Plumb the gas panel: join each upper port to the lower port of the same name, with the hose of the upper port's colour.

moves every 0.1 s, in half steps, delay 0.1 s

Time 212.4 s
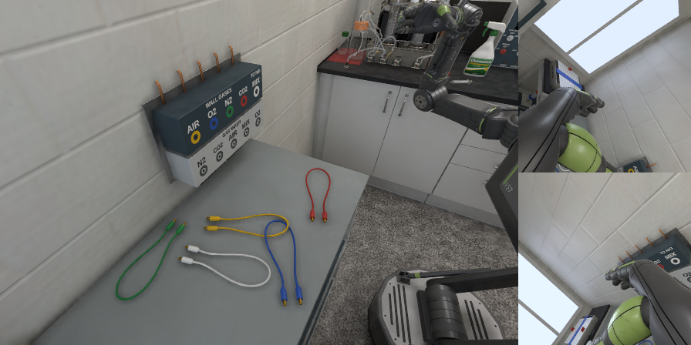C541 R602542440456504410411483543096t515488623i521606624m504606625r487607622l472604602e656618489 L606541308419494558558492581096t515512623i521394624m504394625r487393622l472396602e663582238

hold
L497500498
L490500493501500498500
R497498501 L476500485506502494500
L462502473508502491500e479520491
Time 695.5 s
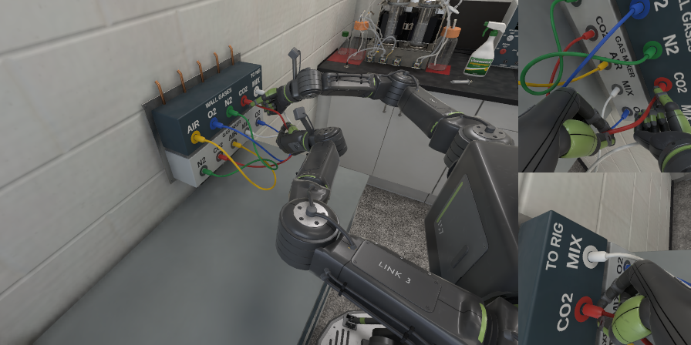C541 R488602458405529509525558578001t507534623i516554625m507545563r489542556l478542551e598588444 L515610431502508600579439503000t515456625i518448626m507455563r489457556l478458551e511586313

hold
R478494500
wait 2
R479494499
R482496498
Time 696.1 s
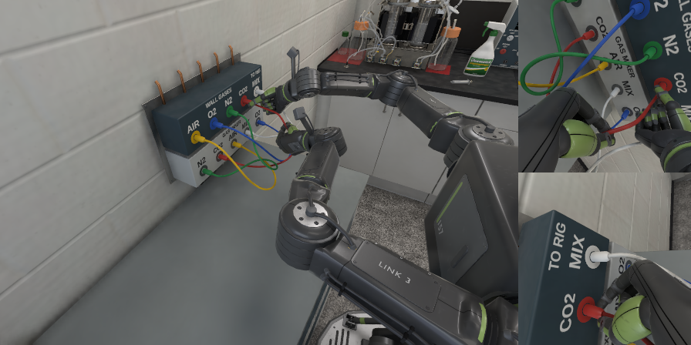C541 R488602458405529509525558578001t506534623i517554624m507545563r489542556l478542551e598588444 L515610431502508600579439503000t515456625i518448626m507455563r489457556l478458551e511586313

R491496496
R499498494
R502498494
R504498493
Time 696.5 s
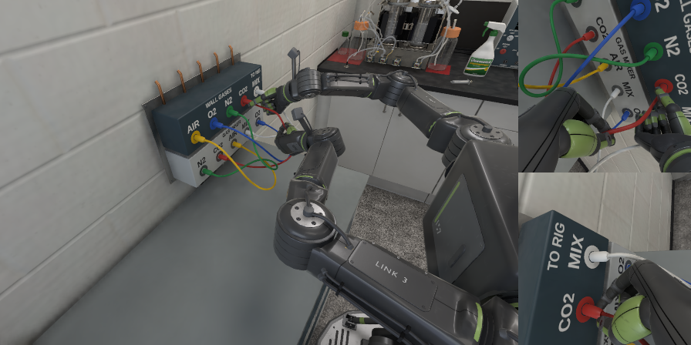C541 R488602458405529509525558578001t508533623i517553624m507545563r489542556l478542551e599589445 L514610431502508600579439503000t515456625i518448626m507455563r489457556l478458551e511586313

R505496492
hold
hold
R503496495500500500500
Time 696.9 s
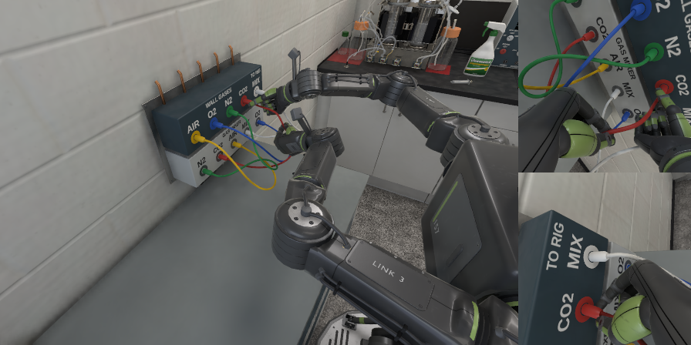C541 R488602458405528509524558578001t509533623i517553624m507545563r489542556l478542551e600589445 L514610431502508600579439503000t515456625i518448626m507455563r489457556l478458551e511586313

hold
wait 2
R505496496t511539481i507464477r500501500 Lt502478491i503523490
Rt510530488i505474486m500500502r500500502l501499501 Lt501489496i501512495m500501503r500501502l500501501
Rt507509497i500497497m500499504r500498506l501499503 Lt501511500i499491500m500501506r500502506l501501503
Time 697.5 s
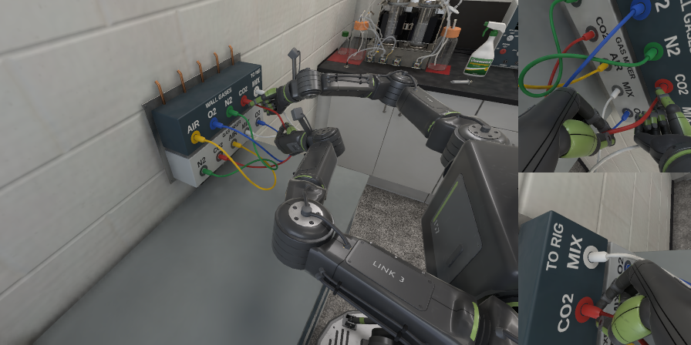C541 R488602458405529509525558578001t508533623i517553624m507545563r489543556l478542551e600589445 L514610431502508600579439503000t515456625i517447626m507455563r489457556l478458551e511586313

Rt506494501i498514501m500499509l501498507 Lt500525500i498476500m500502508r500501506l501502507
Rt507492501i498516501m500499505r500498507 Lt501528499i498473500m500501508r500502508l501501505
Rt506491501i498516501 Lt500519499i499482499m500501504
Ri500506500m499500502r500500502l500500502 Li500494499m500499503l500500502
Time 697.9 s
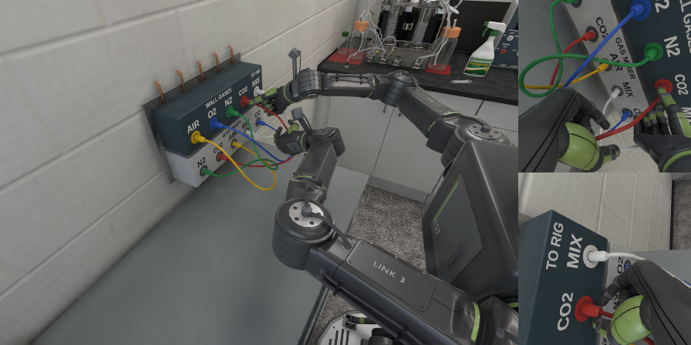C541 R489602457405528509525558578010t514529624i515564625m507544570r490540563l479540557e600589445 L514610431502508600579439503019t515477625i515428626m507457571r490459563l479461556e511586313

Rt500499500r500500502 Lt500502500l500501502
Ri500498500 Ll500500502
Rt499501500m500500502
Rm500500502
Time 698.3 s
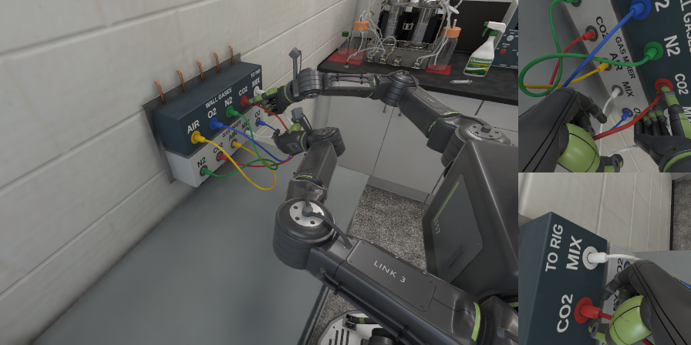C541 R489602458405528509525558578018t516524624i515570625m506544572r490540566l478540559e600589445 L514610431502508600579439503030t515485625i515422625m507456574r490460566l478461559e511586313

Rm500500502
R502496497
R509492497
R521484497500498500500
R539476494
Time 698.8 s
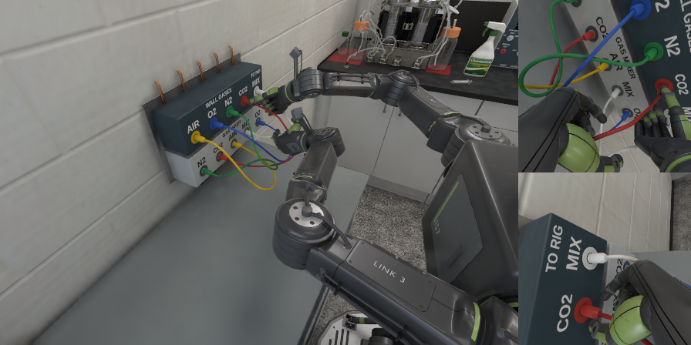C541 R490602458405529509524558578017t515525624i515569625m506543574r490540566l478540559e601589445 L514610431502508600579439503030t515485625i515422625m507456574r490460566l478461559e511586313

R553470491
R568466487502498501500 L504496491
R578464486503494499500 L504496483
R588462493504488498500 L502492471
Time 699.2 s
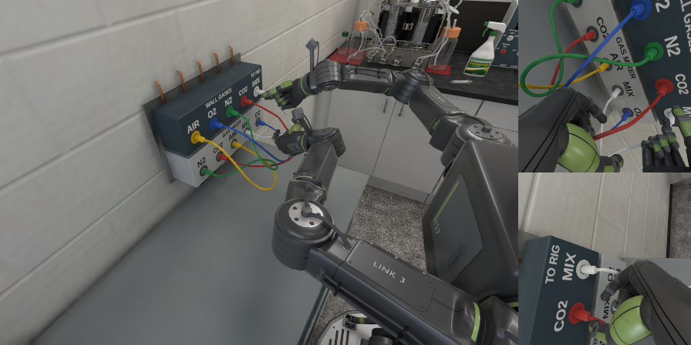C541 R505595456404528507522557579017t515525624i515569625m506543574r490540566l478540559e615587445 L514610430502508600579439503030t515485625i515422625m507456574r490460566l478461559e510586312

R593456500507482497500 L502490461
R597450505509478497500 L499488454
R599448509509474497500 L501486451500502500500
R597448512509474497500 L502482449
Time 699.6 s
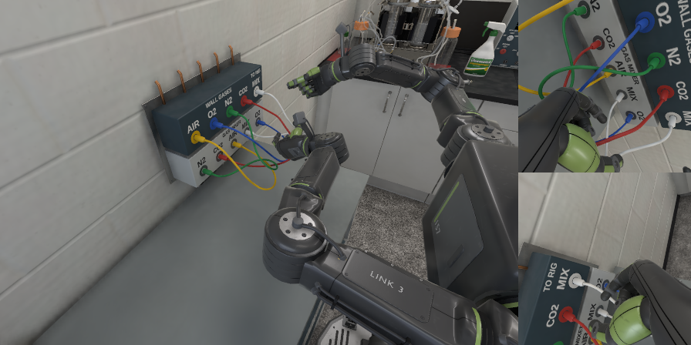C541 R525585457405530493511552584017t515525624i515569625m506543574r490540566l478540559e637587441 L514608421503508600579439503030t515485625i515422625m507456574r490460566l478461559e505585305

R590452513509476497500 L501478446499502502500
R568462508509482497500e551512476 L502476444
R543476504507488497500e528512487 L503476447497502501500
R519488500 L503480459
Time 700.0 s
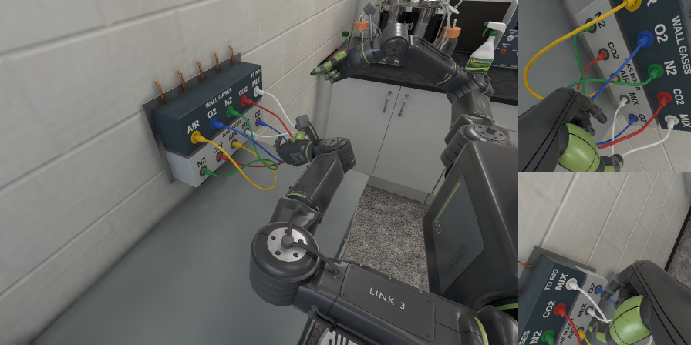C541 R539578459407533483501547588017t515525624i515569625m506543574r490540566l478540559e648589436 L515604411504509600579439503030t515485625i515422625m507456574r490460566l478461559e502583298

R506494499500498500500 L502486475
L501494487
hold
hold
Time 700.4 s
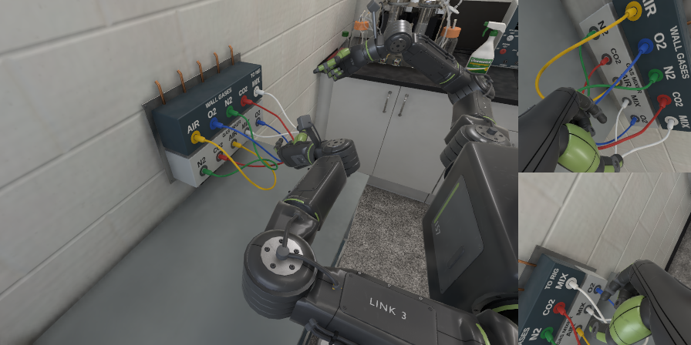C541 R541577459407533482499547588017t515525624i515569625m506543574r490540566l478540559e649589435 L515602406504510599579439503030t515485625i515422625m507456574r490460566l478461559e500580294

hold
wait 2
R498498496
L499498497
hold
